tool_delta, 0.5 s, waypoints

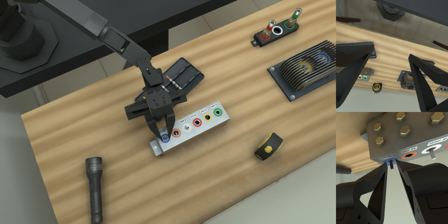R -5 672 181, 25 66 -71, 94 0 34, 18. L 93 539 546, 3 100 0, 89 -2 45, 66. Camera 747, 0 94 34, 100 -1 0

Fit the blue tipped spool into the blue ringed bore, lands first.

R486505470496497486499 L500500500500500500500
